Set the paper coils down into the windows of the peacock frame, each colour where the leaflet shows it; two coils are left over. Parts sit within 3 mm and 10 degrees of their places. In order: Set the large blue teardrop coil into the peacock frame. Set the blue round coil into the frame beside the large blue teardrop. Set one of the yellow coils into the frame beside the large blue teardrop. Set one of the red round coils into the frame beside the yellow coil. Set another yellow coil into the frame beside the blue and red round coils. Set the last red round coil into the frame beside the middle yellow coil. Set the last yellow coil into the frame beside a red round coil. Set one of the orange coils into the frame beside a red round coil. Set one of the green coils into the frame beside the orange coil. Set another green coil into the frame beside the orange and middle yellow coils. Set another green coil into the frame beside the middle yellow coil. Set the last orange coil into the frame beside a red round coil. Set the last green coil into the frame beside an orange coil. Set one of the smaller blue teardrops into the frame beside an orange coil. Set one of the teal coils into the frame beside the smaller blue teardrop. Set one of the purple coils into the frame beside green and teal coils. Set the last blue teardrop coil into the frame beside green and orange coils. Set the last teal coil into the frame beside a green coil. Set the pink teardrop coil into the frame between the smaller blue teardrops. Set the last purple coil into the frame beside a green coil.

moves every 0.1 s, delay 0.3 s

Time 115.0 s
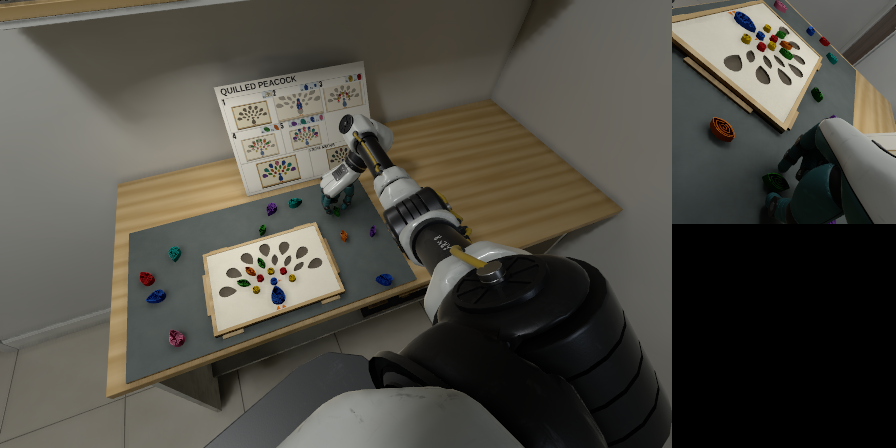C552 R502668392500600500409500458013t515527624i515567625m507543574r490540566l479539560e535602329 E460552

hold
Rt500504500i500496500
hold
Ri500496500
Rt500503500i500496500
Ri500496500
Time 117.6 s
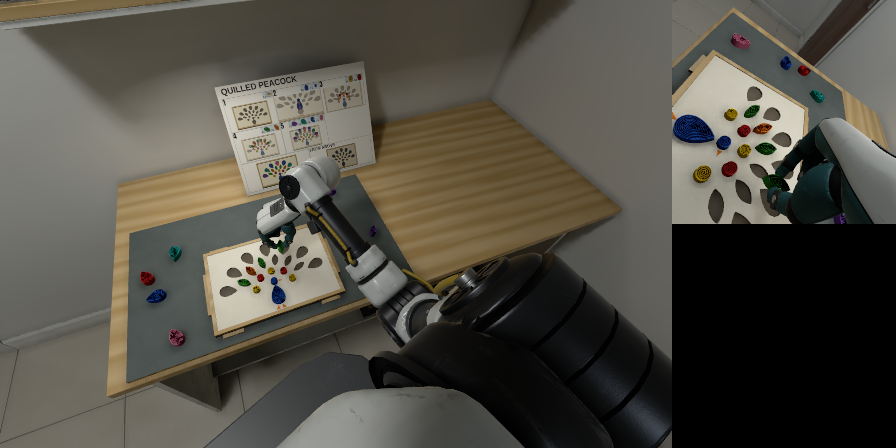C552 R465659354500600500401500485004t515532624i516558626m507544569r490541561l479540556e531628296 E460552

R500507499
hold
hold
hold
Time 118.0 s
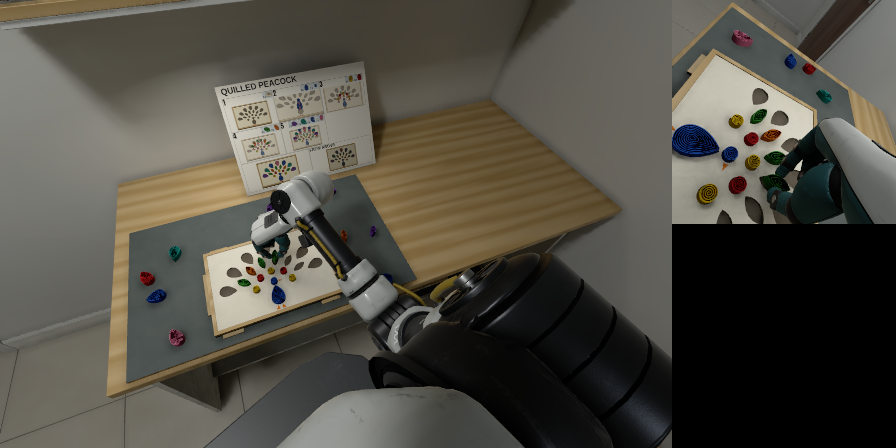C552 R464664352500600500401500486004t515532624i516558626m507544569r490541561l479540556e529629293 E460552

R498500499500499500500
R497501500500498500500
R497501500500498500500
R498501499
R500503499
R500504499
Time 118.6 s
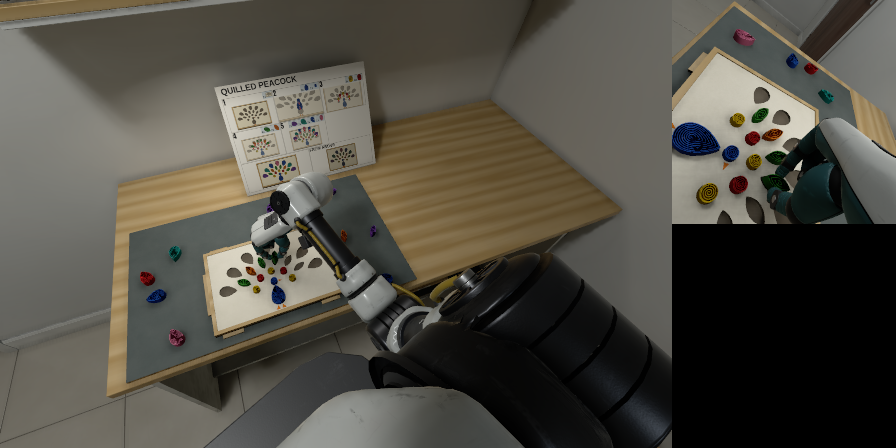C552 R463665352500600500401500484004t515532624i516558626m507544569r490541561l479540556e528629293 E460552

hold
hold
hold
R500499499
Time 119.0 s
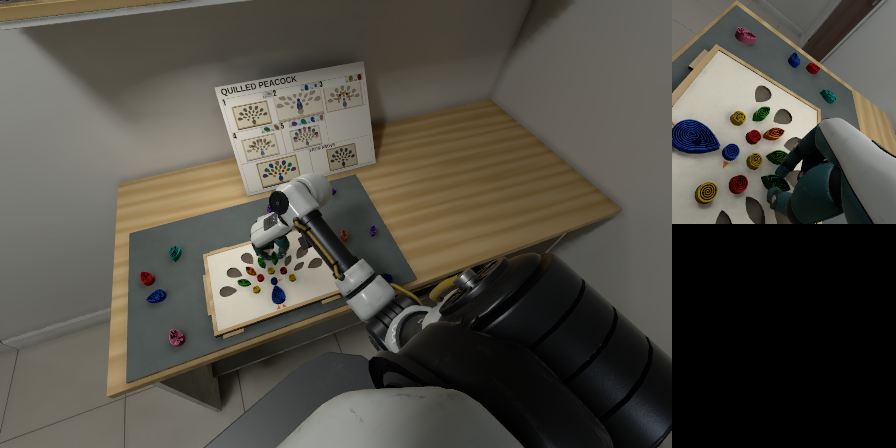C552 R463667352500600500401500484004t515532624i516558626m507544569r490541561l479540556e528629293 E460552

hold
R500498498
hold
R500499498
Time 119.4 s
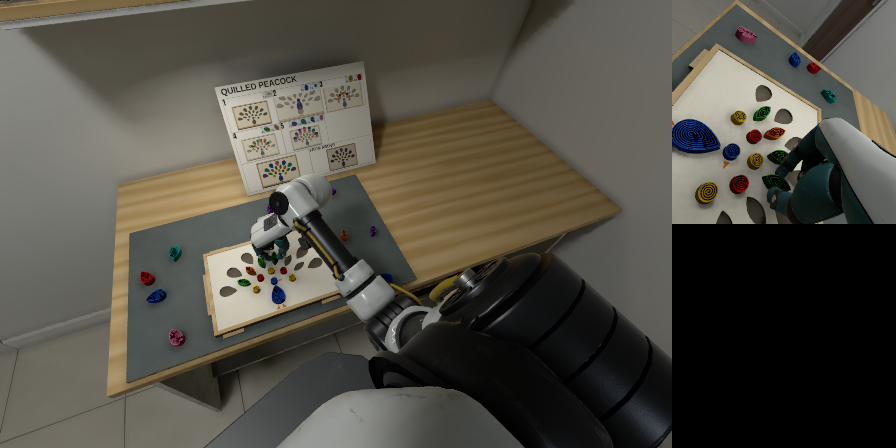C552 R463667352500600500401500484003t515532624i516558625m507544569r490541561l479540556e528629293 E460552

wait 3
Rt500502499i500498499
Rt500501500i500500501
Rt500498500i500502500
Rt500496500i499505500
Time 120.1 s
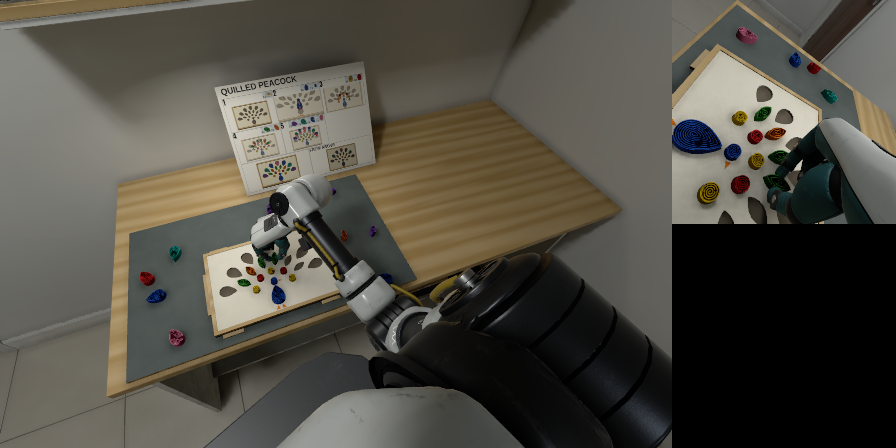C552 R463667352500600500401500484004t515532624i516558625m507544569r490541561l479540556e528629293 E460552

hold
hold
Rt500501500
hold
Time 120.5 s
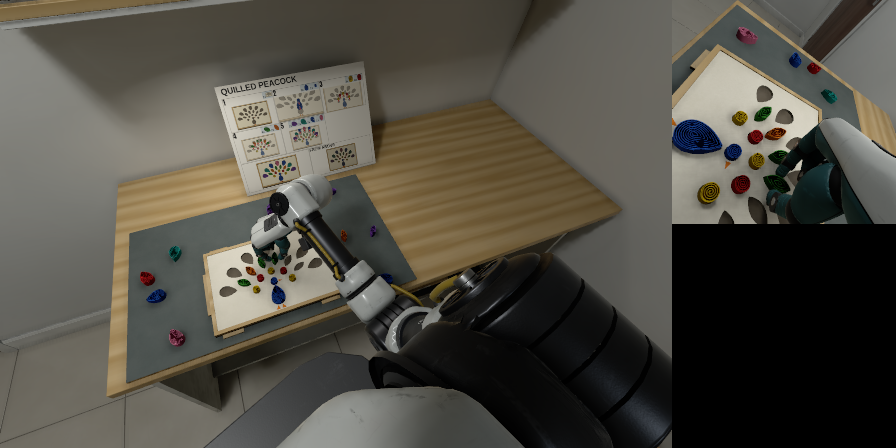C552 R463667352500600500401500484009t515528624i515561625m507544569r490541561l479540556e528629293 E460552

R499496499i499502500
R499489498
R503483500i500503500m500500501r500500501l500500501
R510482504500499500500i500502500m500500502r500500502l500500502
R522485509i500501500l500499502
R535489515500498500500m500500502r500500502l500499503
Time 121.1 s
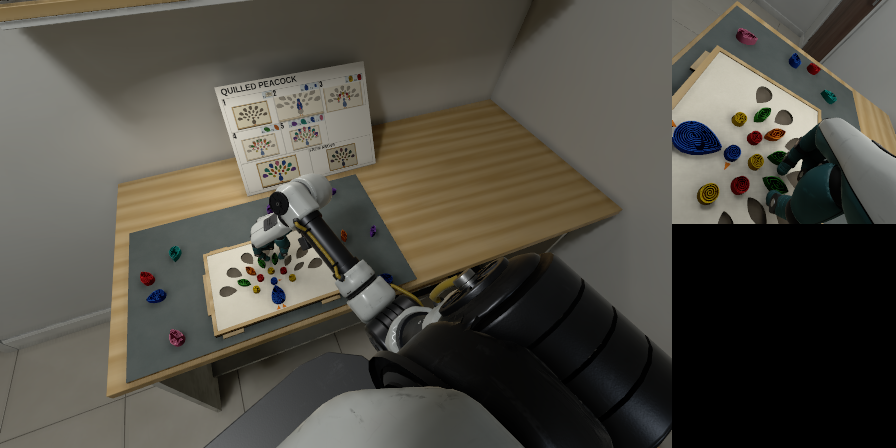C552 R463664351500600500401500484009t515529624i515563625m507544569r490541561l479540556e529629293 E460552

R547493520500498500500m500500502r500500502l500500502
R554495523500498500500l500500502
R557496524500498500500m499500502r500500502
R556497524500497500500m499500502r500499501
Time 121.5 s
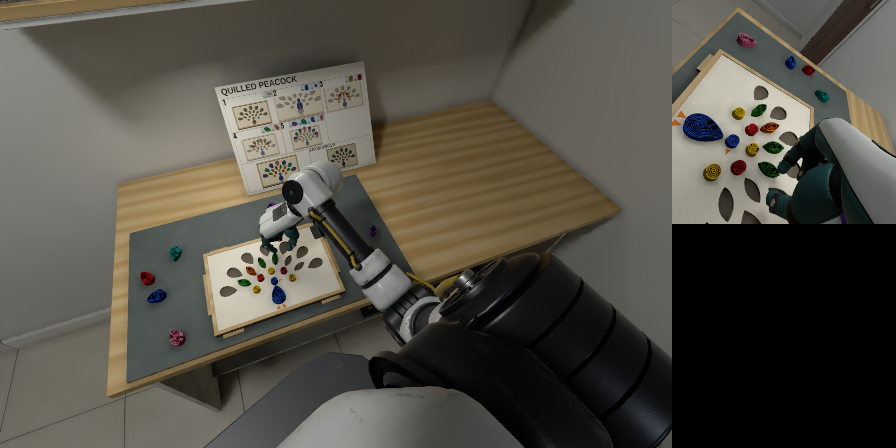C552 R473660356500600500402500482010t515529624i515565625m507544571r490541564l479539558e543624301 E460552

R550499521
R542504518500498500500m500500501
R530509512
R520514508500499500500
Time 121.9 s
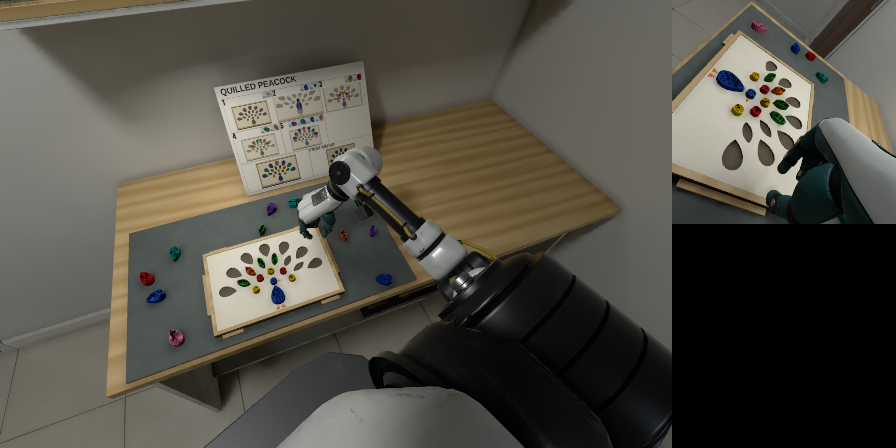C552 R495659366500600500402500479010t515529624i515565625m506543574r490540566l479539560e565612309 E460552

R510513504
R504508501
R500501500
hold
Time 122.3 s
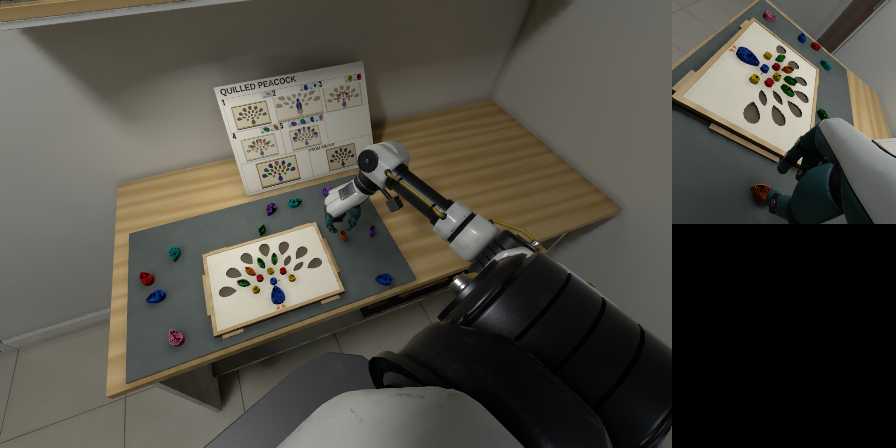C552 R506663371500600500403500477010t515529624i515565625m506543574r490540566l479539560e569608311 E460552

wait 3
R499499500
hold
hold
R499498499
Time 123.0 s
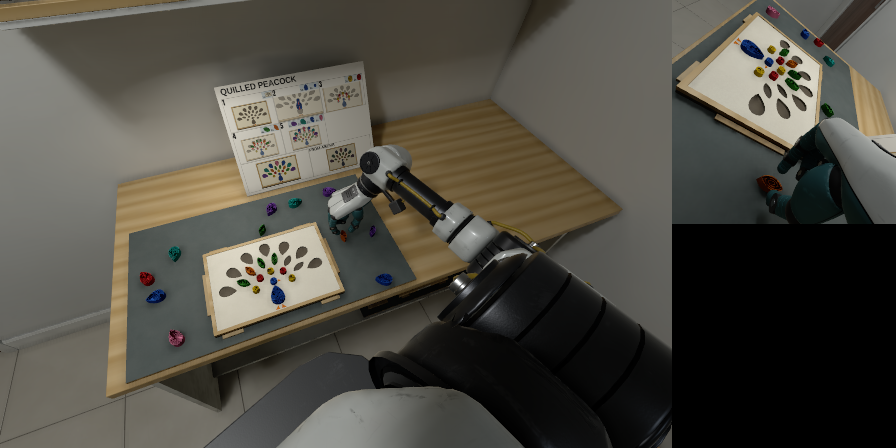C552 R507664371500600500403500477010t515529624i515565625m506543574r490540566l479539560e568608311 E460552

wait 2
R499499498500499500500t500498500i500502500
R499501498500498500500
R499505498t500498500
R499508499
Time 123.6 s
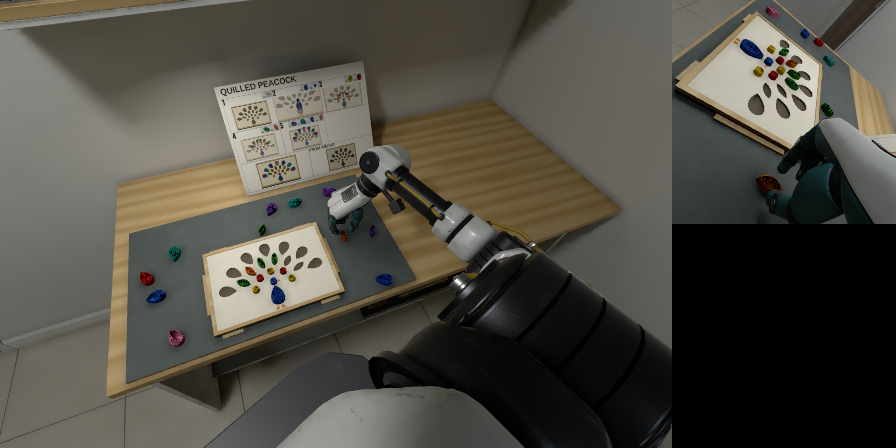C552 R507665371500600500403500477010t515529624i515565625m506543574r490540566l479539560e568609311 E460552

R500508499
R500505499
R500502499
hold
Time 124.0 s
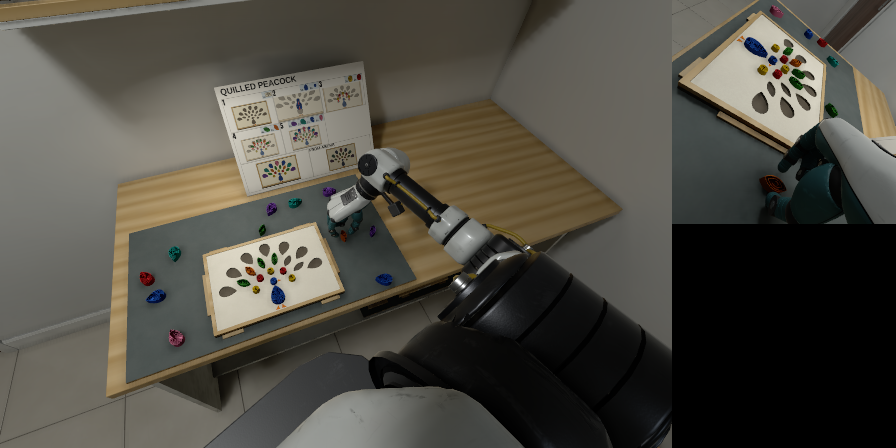C552 R507668371500600500403500475013t515527624i515567625m506543574r490540566l479539560e566610310 E460552

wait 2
Rt500505500i500495500
hold
Rt500505500i500495500
Rt500504500i500495500
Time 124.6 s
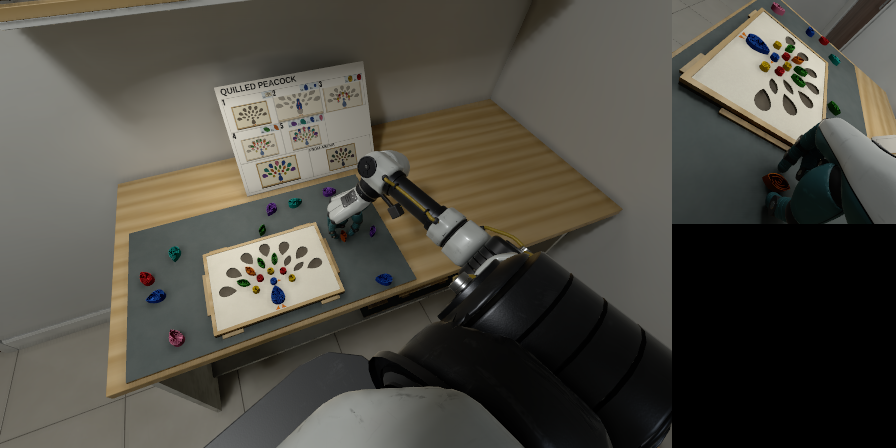C552 R507668371500600500403500475012t515528624i515566626m506543574r490540566l479539560e566611310 E460552

Rt500504500i500495500
Rt500504500
Rt501503499i501496499m500500499l500500499
Rt501504498i501495498m500500497r500500498l500500497
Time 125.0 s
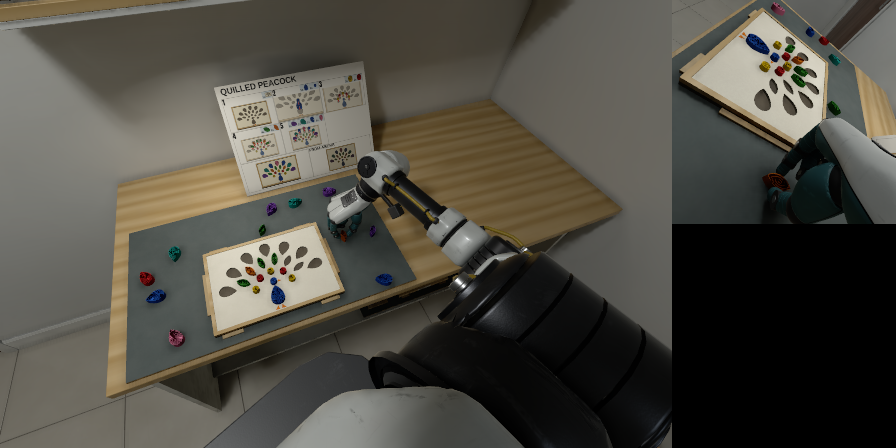C552 R507668371500600500403500475004t515533625i515560626m506543574r490540566l479539560e566611310 E460552

R499494499t500506498i501493498r500500497
R499486499m500500497
R496479497500502500500m500500497r500500498l501501498
R489476493500505500500
R476479486500510500500t501506499m500500498r500501498
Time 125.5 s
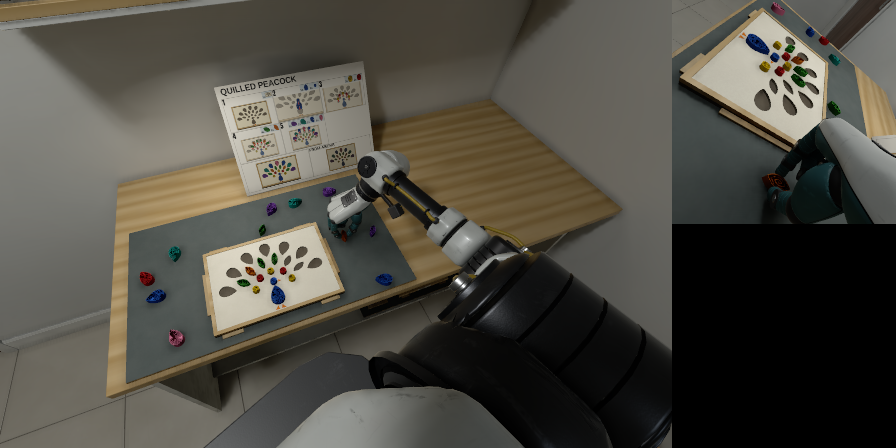C552 R507667371500600500403500475003t515533624i516559626m506544572r490540563l478539557e567610310 E460552

R461487478500516500500
R450493471500521500500
R443496468500525500500
R445497469500524500500
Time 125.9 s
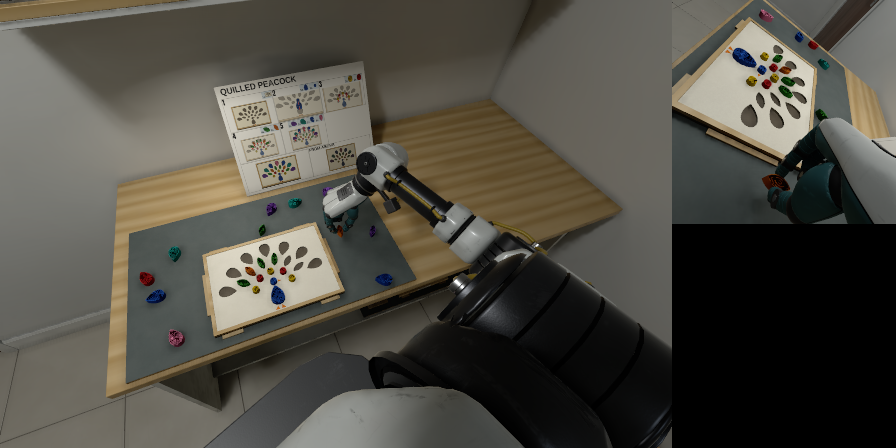C552 R501660367500600500401500484003t515533625i516559626m506544569r490541562l479540555e568611308 E460552

R453498474501521500500
R466501481501516500500
R477508487501511500500
R488512492500505500500
